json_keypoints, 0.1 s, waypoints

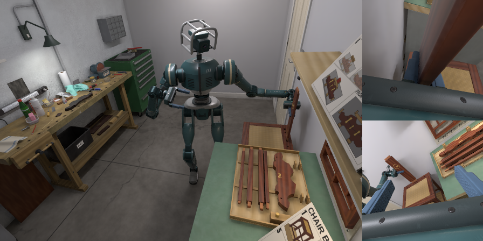R 396 -85 1157, 16 96 -23, 89 -24 -39, 110. L 149 672 861, 89 -20 -41, -22 -98 0, 14. Base. Camera 1489 57 1713, -83 -14 -54, -10 99 -10
{"right": {"points": [376.7, -200.0, 1184.5, 338.3, -69.1, 1182.4, 453.9, -100.5, 1132.1]}, "left": {"points": [42.5, 695.7, 909.7, 145.8, 655.7, 860.6, 153.1, 688.8, 860.6]}, "base": [0.0, 0.0, 0.000]}

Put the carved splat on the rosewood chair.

{"right": {"points": [376.5, -200.7, 1183.8, 338.0, -69.7, 1181.9, 453.7, -101.1, 1131.5]}, "left": {"points": [43.0, 697.3, 907.3, 147.4, 663.1, 858.2, 151.9, 682.8, 858.1]}, "base": [0.0, -0.1, 0.000]}
